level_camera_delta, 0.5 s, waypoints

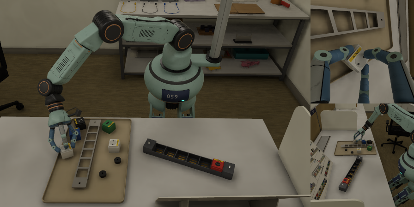R -346 796 727, 31 68 -66, -63 -37 -68, 32, tips 0 -28 147, 10 6 141, -24 22 147. Base. Camera 855, 1 62 79, 100 -2 0

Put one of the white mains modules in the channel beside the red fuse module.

R582439492500489497485t500513495i499499499m512480493 B500500500
